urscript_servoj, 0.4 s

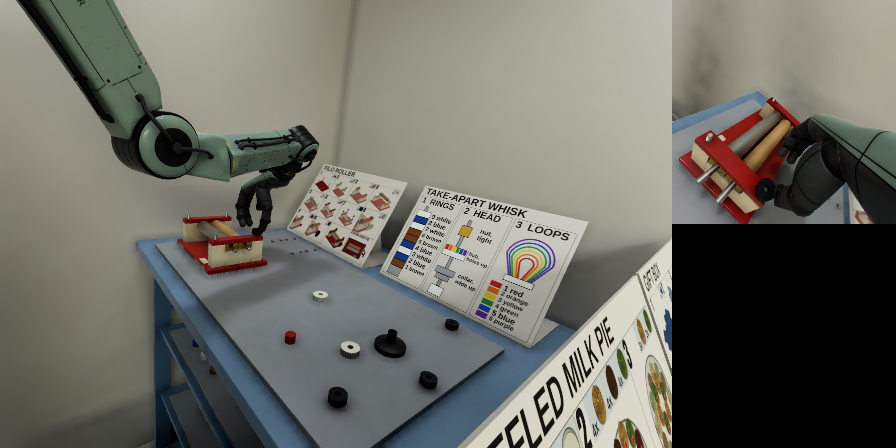R joints -12 26 74 38 -95 -80, 584 236 116, -1 1 -100, -12 99 1, 42, tips 13 31 147, 31 93 150, 8 92 150, -13 48 79. Torso joints 840. Base. Camera 123 -541 370, 68 69 -25, 73 -68 13
servoj([-0.2074, 0.4464, 1.2948, 0.6566, -1.6635, -1.3943])
rq_move(162)
set_thumb([0.013, 0.031, 0.147])
set_index([0.031, 0.093, 0.150])
set_middle([0.008, 0.092, 0.150])
set_ring([-0.013, 0.048, 0.079])
set_torso([0.840])
set_base([0.000, 0.000, 0.0000])

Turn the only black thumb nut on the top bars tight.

servoj([-0.2357, 0.3804, 1.3940, 0.6530, -1.6789, -1.3474])
rq_move(122)
set_thumb([0.022, 0.013, 0.149])
set_index([0.030, 0.093, 0.150])
set_middle([0.008, 0.093, 0.149])
set_base([0.000, 0.000, -0.0020])
